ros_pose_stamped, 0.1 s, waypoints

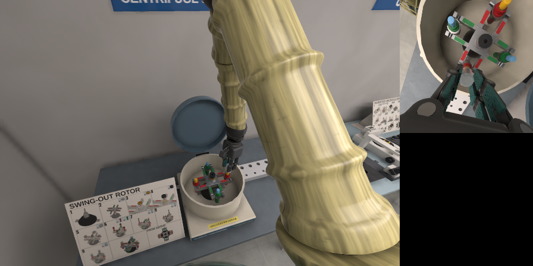R 596 -320 236, 0 0 -100, 98 18 0, 26. Base. Camera 133 -26 854, 75 -23 -62, -29 -96 0
pose: {position: {x: 0.5962, y: -0.3200, z: 0.2361}, orientation: {x: -0.639, y: -0.769, z: -0.002, w: 0.001}}
gripper: {position: 0.0257}
base: {forward: 0.0000, left: 0.0000, turn_left: 0.000}

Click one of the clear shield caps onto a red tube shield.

pose: {position: {x: 0.5969, y: -0.3244, z: 0.2221}, orientation: {x: -0.638, y: -0.768, z: -0.032, w: 0.038}}
gripper: {position: 0.0152}
base: {forward: 0.0001, left: 0.0001, turn_left: 0.001}
